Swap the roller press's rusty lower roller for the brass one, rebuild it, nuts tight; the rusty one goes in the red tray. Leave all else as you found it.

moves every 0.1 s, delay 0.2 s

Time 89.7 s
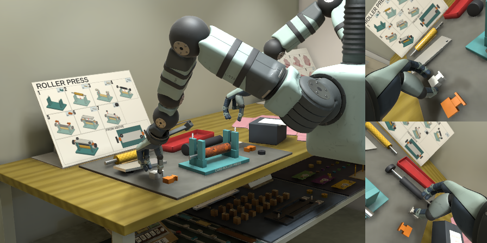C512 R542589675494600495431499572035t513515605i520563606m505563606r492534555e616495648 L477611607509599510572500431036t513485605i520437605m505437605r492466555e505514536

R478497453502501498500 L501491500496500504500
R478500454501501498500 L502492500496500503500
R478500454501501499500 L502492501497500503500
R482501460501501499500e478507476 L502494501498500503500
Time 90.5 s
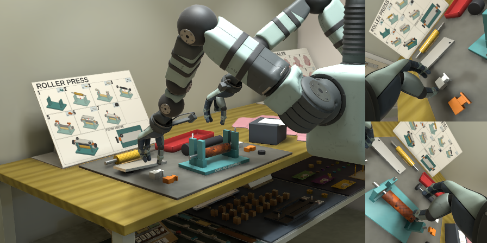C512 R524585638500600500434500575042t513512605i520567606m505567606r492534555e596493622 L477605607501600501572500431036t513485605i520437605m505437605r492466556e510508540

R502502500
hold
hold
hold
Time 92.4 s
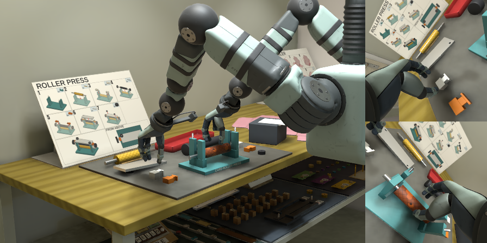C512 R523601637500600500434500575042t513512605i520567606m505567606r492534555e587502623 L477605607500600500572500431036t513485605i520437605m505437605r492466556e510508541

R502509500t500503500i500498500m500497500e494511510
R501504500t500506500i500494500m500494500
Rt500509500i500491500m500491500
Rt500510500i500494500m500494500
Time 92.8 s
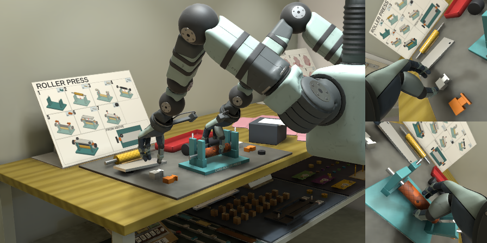C512 R523607637500600500434500575041t513513605i520566606m505566606r492534555e583507629 L477605607500600500572500431036t513485605i520437605m505437605r492466556e510507541

Rt500504500i500493500m500494500
Rt500503499i500496499m500497499
Rt501513497i499492498m500492497r500500498
Rt502523492i498489496m499489495
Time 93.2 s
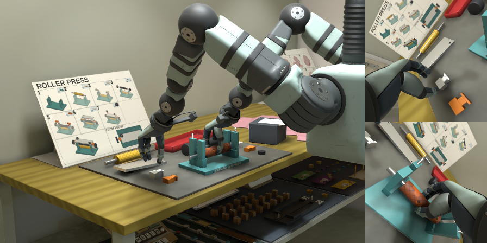C512 R523608637500600500434500575027t513520605i520559606m505559606r492534555e583508629 L477605607500600500572500431036t513485605i520437605m505437605r492466556e510507541

Rt503526491i498488496m499489495r500500497
Rt503526491i498487496m499487495
Ri499486496r500500498
Rr500500498
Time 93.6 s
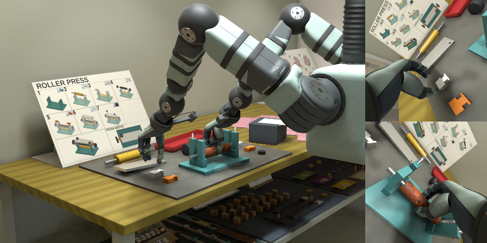C512 R523608637500600500434500575024t513521604i520557605m505557605r492534553e583508629 L477605607500600500572500431036t513485605i520437605m505437605r492466556e510507541

R501494500r500500498 L501497500
R501488500 L501493500
R502478500t502526491r500500498 L501488501
R502469500 L501485503i500499500m500499500
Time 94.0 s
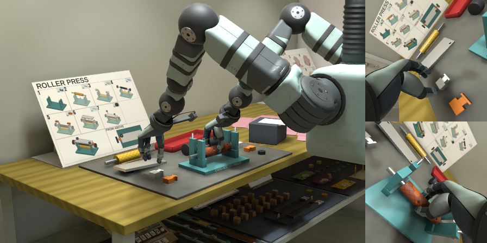C512 R523607637500600500434500575024t513520604i521557605m505557605r492534550e583507629 L477604607500600500572500431036t513485605i520437605m505437605r492466556e510507540

R502461500 L498487510500500501500
R502458500r500501499 L494491516501500501500t500501500
R501461503 L492497522501500501500
R498467507 L489500527501500502500m500499500
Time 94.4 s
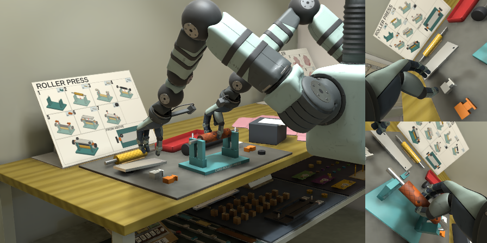C512 R524593637500600500434500575024t513520605i521557605m505557605r492534549e589500628 L476599610500600500572501431037t513485605i520436605m505436605r492466556e512505541

R495480519501498501500r500501499 L488501530502501502500
R491492533501497501500 L488501531502500502500t500501500i500499500
R488499543501497501500 L488501531501500502500
R486501548501496502500 L488501531501500502500m500499500
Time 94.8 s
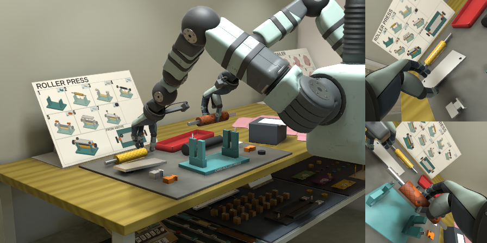C512 R522582643499600501432499574024t512520605i521557605m505557605r492535548e596495629 L470599622498600503572503431038t513486605i520436605m505435605r492466556e512509549

R486502551501496502500 L488501530502500502500
R486503550501496502500 L488500529502500502500t500501500i500499500
R486507548502496502500 L488500530502500502500
R486511548502496502500 L488500530502500502500t500501500
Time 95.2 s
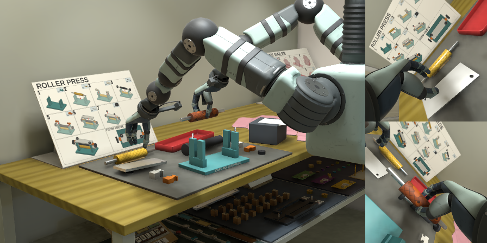C512 R515584664497600502429497570024t512520605i521557605m505557605r492536547e595500638 L464600636495600504572506431039t513486605i520435605m505434605r492466556e512516560

R487514547501496502500 L488501528502500502500
R487516547501496502500 L490501525502500502500t500501500i500499500m500499500
R487517545501496502500 L493503520
R487516542502497502500 L495505514501500502500
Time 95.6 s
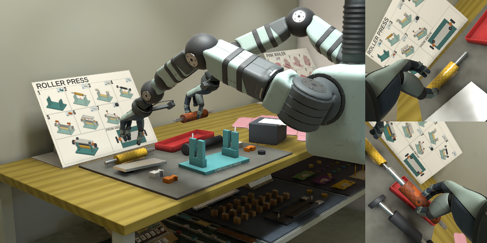C512 R508590685495600503425494565024t512520605i521557605m505557605r492536547e592510647 L458601649493600507572510431041t513487605i520434605m505434605r492466556e514525570

R490517534502497502500 L497509507
R493518522 L499512502
R498516511 L500510499
R500512502 L501506498
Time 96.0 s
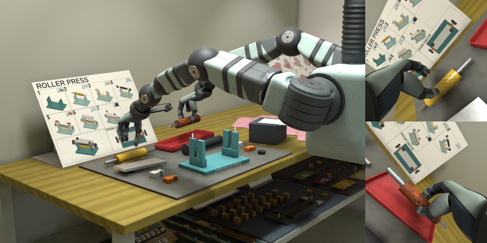C512 R503599703493600505421492561024t512520605i521557605m505557605r492536547e587525653 L456604655491599508572511431042t513488605i520434605m505433605r492466556e515534576

R501505499 L502502498
hold
hold
hold
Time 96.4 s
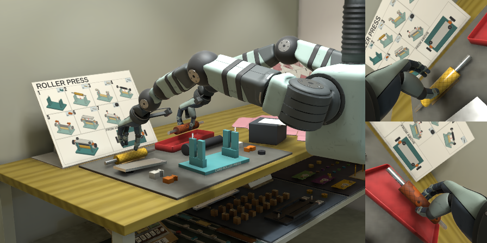C512 R503604705493600505421491561024t512520605i521557605m505557605r492536547e585532655 L456607655491599508572512431042t513488605i520434605m505433605r492466556e515537577

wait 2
R502497497 L502498496
Rt504526491i497486496
hold
R501497498
hold
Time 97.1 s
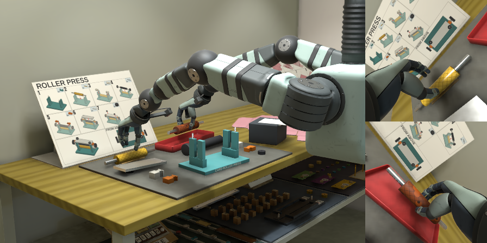C512 R503604704493600505421491561024t512520605i520557605m505557605r492536547e585532655 L456607654491599508572512431042t513488605i520434605m505433605r492466556e515536577

R501499498m500489496 L501500498
R502504499 L502503497
R502509499 L502507496
R502516499 L502512495500499500500
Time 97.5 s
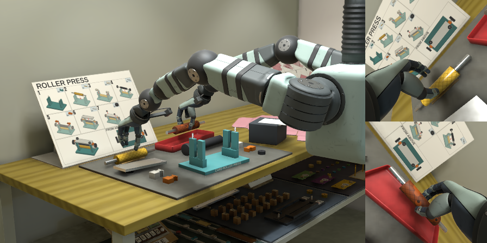C512 R502604704493600505422491561024t514520605i519557606m505557605r492536547e585532655 L456607654491599508572512431042t513488605i520434605m505433605r492466556e515536577

R501519499500501500500t501526491 L502515495
R501516499 L502514497
R501511499t501520494i499489497m500491497 L501510498t500498500i500502500m500502500
R502504498t501507499i500496499m500497499 L501504498t500494500i500505500m500505500
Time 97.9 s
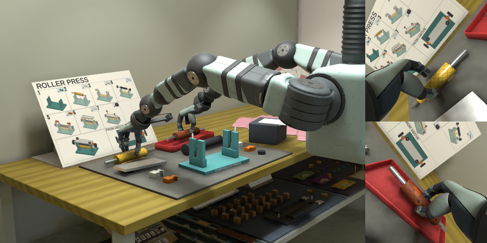C512 R502611704493600505422491562024t513520605i519557606m505557605r492536547e584536655 L456612653491599508572512432042t513488605i520434605m505433605r492466556e514538577

R502499498t501500500i500501500m500500499 Lt500491500i500509500m500508500
Rt501500500m500501500 Lt500489500i500510500m500510500
Rt501500500i500501500 Lt500496500i499506500m500505500
Rt500499500i500501500m500501500 Lt500500499i499502500m500501500
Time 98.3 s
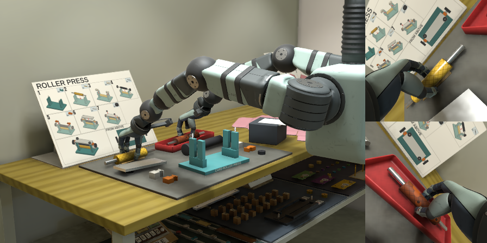C512 R502615704493600505422491562026t513519605i519558606m505558606r492536547e583539655 L456615653491599508572512432032t513483605i520439605m505438605r492466556e514540577

Rt500497500i500503500m500503500 Lt501490497i499505498m500504498r500500499
Rt500494499i500506499m500506499r500499502 Lt502480494i499510497m500508496r500500497
Rt500496500i500505500r500499504 Lt503474491i499513496m499511495
Rm500503500r500498505
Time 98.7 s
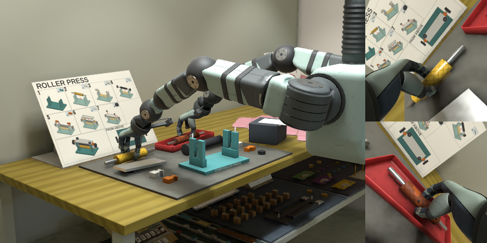C512 R502615704493600505422491562030t513517605i519560606m505560606r492536547e583539655 L456615653491599508572512432027t513481604i520442606m505442605r492466555e514540577

Rr500499505 Lt502475492r500500498
Rt499501500i501500500r500500504 Lm500511496r500500498
Rr500500503 Lr500500498
hold
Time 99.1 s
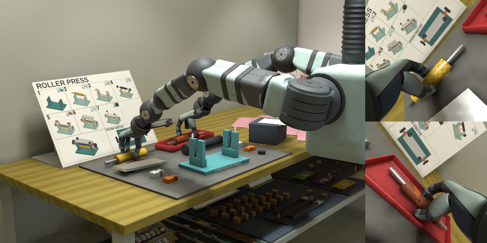C512 R502615704493600505422491562039t513513605i519565606m505565605r492534552e583539655 L456615653491599508572512432024t513479604i521443605m505442605r492466552e514540577

L501497499i498513496r500500498
hold
hold
Lr500499498
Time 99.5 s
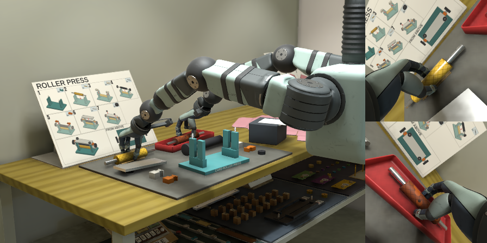C512 R502615704493600505422491562038t512514605i520565606m505565605r492534555e583539655 L456615653491599508572511432024t513479604i520443605m505442605r492466550e514540577

hold
R502496499 L502494499
R502490499 L502488499
R503480498 L507477497r500499499
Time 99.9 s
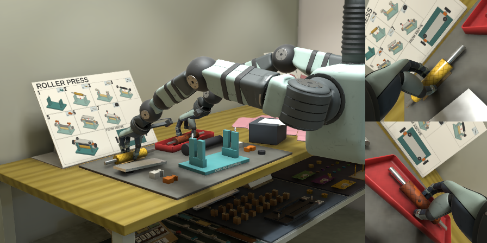C512 R502615704493600505422491562038t512514605i520565606m505565605r492534555e583539655 L456615653491599508572512432024t512479604i520443605m505442605r492465548e514540577

R505469497 L517467494500501499500
R514464495499500500500 L529461492499501499500
R526467491498501500500 L539462490498501499500
R537476488496502501500i500499500e532466511 L545464489498502498500e510462485
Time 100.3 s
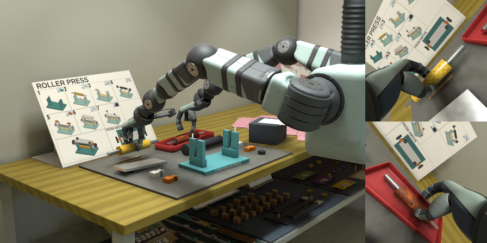C512 R503605704493600505422491562038t512514605i520565606m505565605r492534555e585533655 L461605652492599508572511431024t512479604i520443605m505442605r492464547e515532575

R545489485495503501500e538471514 L546466489
R549498484495503501500t500501500m500499500 L546469488498502498500
R549500483495502500500 L547472488498502498500
R548500483495502500500 L549478487498502498500
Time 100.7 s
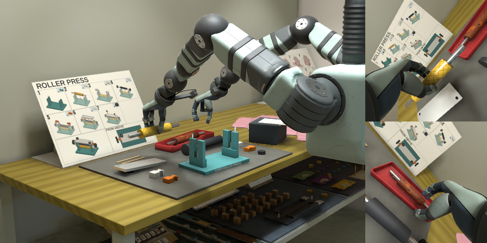C512 R519597698492600500424494565038t512514605i520564606m505565605r492534555e599517659 L480591647494600506570508429024t512479604i520443605m505442605r492464547e519513568

R547500484496502501500 L552486487498502498500
R542503486496502501500 L553493487498502498500
R534507488496502500500 L554496487498502498500
R523512491 L549498487498501498500
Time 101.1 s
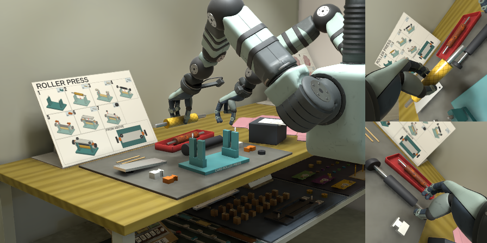C512 R540598691490599493427497568037t512515605i520564606m505564605r492534555e616508663 L501584642497600503568504427024t512479604i520443605m505442605r492464547e527501563

R513517494499501500500 L541501488499501498500
R507520497 L530505491499501499500
R502517498 L516509495
R500510499 L506508498
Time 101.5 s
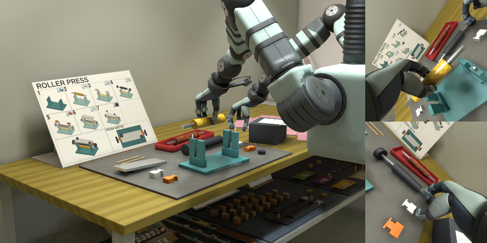C512 R549604688490599490428499569037t512515605i520564606m505564605r492534555e624508665 L521584637499600501567501425024t512479604i520443605m505442605r492464547e535495562

R500504498 L502504498500500499500
R500500498500500500500
hold
hold
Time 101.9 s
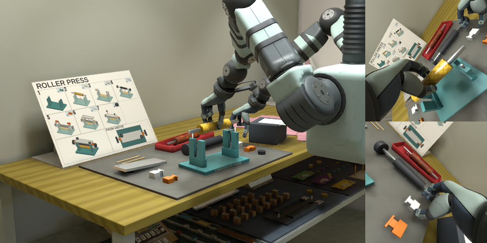C512 R549608688490599490428500569037t512515605i520564606m505564605r492534555e622511667 L524588637500600500567500425024t512479604i520443605m505442605r492464547e536495563

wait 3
L500498499
R499499499 L499499499
hold
hold
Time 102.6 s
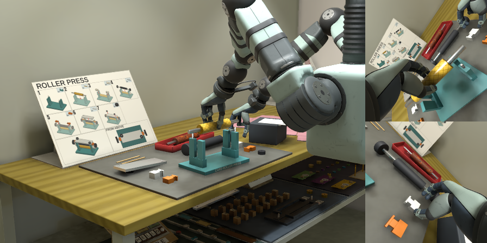C512 R549608688490599490428500569037t512515605i520564606m505564605r492534555e622511667 L524587637500600500567500425024t512479604i520443605m505442605r492464547e536496563

hold
hold
L501502498
L501508498500499500500t504475491
L501512498500498500500
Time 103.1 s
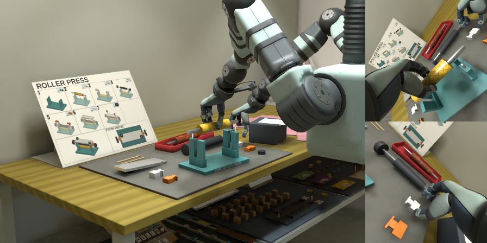C512 R548608688490599490428500569037t512515605i520564606m505564605r492534555e622511667 L524588637500600500567500425024t512479604i520443605m505442605r492464547e536496564

L501513499
L501514499
L500514498
L500518498
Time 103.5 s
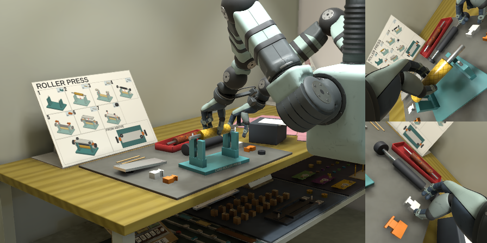C512 R548608688490599490428500569037t512515605i520564606m505564605r492534555e622511667 L524593637500600500568500427024t513479604i520443605m505442605r492464547e536498567

L501521498
L501518499
L500513499e494512508
L500509498
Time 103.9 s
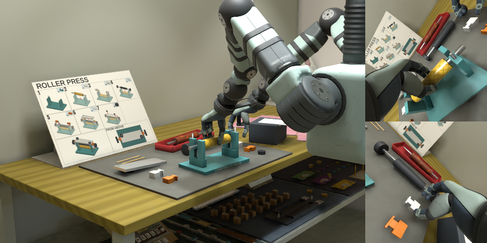C512 R548608688490599490428500569037t512515605i520564606m505564605r492534555e622511667 L524601637500600500568500427024t513479604i520443605m505442605r492464547e534503571

L500507498
hold
L501500499
hold
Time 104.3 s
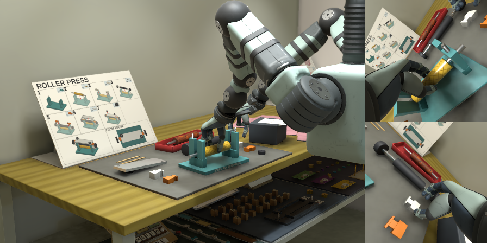C512 R548608688490599490428500569037t512515605i520564606m505564605r492534555e622511667 L524607637500600500568500427024t513479604i520443605m505442605r492464547e532506573

hold
L500499499t502481494i498510497m499508497
L500500499t501494499i499503499m500503499
Lt500501500i500499500m500499500
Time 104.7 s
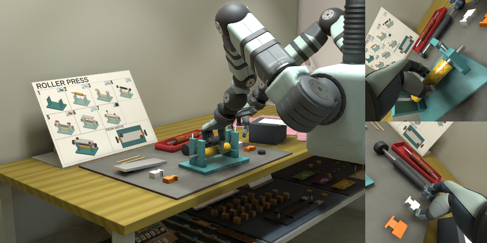C512 R548608688490599490428500569037t512515605i520564606m505564605r492534555e622511667 L524607637500600500568500427024t513479604i520443605m505442605r492464547e533506574

hold
Li500499500m500499500
L500498498t501500500i500499500m500499500
L500493498t500502500i500497500m500497500
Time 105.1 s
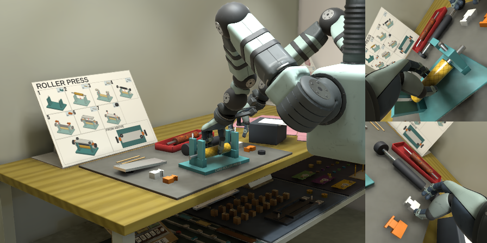C512 R549608688490599490428500569037t512515605i520564606m505564605r492534555e622511667 L524608637500600500568500427028t513482604i520441605m505441605r492464547e532507574

L500486498t500507500i500494500m500494500r500501502
L501474498t500507500i500494500m500493500r500501504
L501465498t500505500m500496500r500500505
L500461499t500501500i500498500r500501505
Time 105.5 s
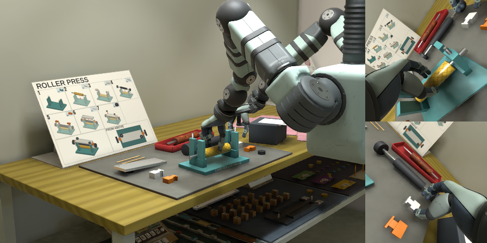C512 R548608688490599490428500569037t512515605i520564606m505564605r492534555e622511667 L524603637500600500568500427037t513486604i520437605m505436605r492465548e533505573

L499462498r500501504
L491469493r500501503
L482480487501500499500t500499500r500501502
L469490479501499498500i500501500m500501500
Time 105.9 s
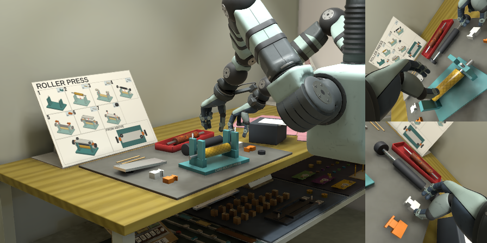C512 R549608688490599490428500569037t512515605i520564606m505564605r492534555e622511667 L524587636500600500568500427042t513488604i520434605m505434605r492466554e536496564

L459497473502499498500t500498500i500502500m500502500r500500501
L456500471502499498500t500496500
L456501470502499498500t501489498i499505499m500505499r500499498
L457504470502499498500t500499500i500501500m500501500r500499500e472512467
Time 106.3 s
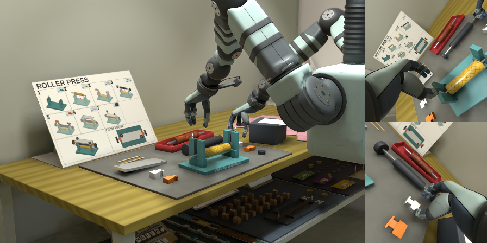C512 R548608688490599490428500569037t512515605i520564606m505564605r492534555e622511667 L509584627502600502569500427039t513487604i520435605m505435605r492466555e529494553

L457509470502498498500r500500501e472517469
L460520473503498498500
L464529476503498497500
L471532481502498497500
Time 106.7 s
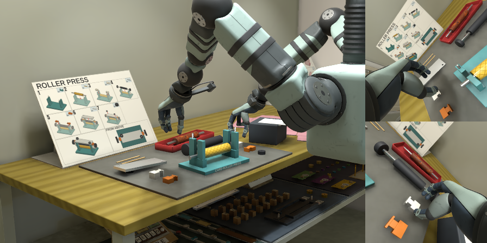C512 R548608688490599490428500569037t512515605i520564606m505564605r492534555e622511667 L490587615505600505570500429035t513484604i520437605m505437605r492466555e517499538

R501499499 L479530485502499498500
L487526490502499499500
L493522493
L498517497
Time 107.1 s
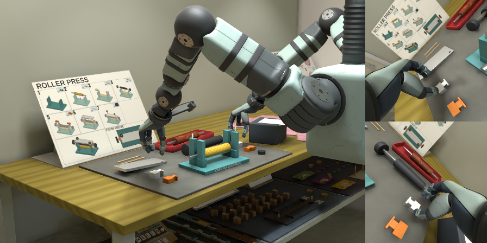C512 R548608688490599490428500569037t512515605i520564606m505564605r492534555e622511667 L478600608509599509572500430036t513485604i520436605m505436605r492466556e508509531

L500514499
L500507500
L501502499
hold
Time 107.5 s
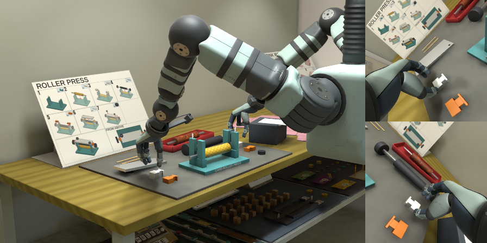C512 R548608688490599490428500569037t512515605i520564606m505564605r492534555e622511667 L477607607509599510572500431036t513485604i520436605m505436605r492466556e505514532

hold
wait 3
L501499500
L501499501
hold
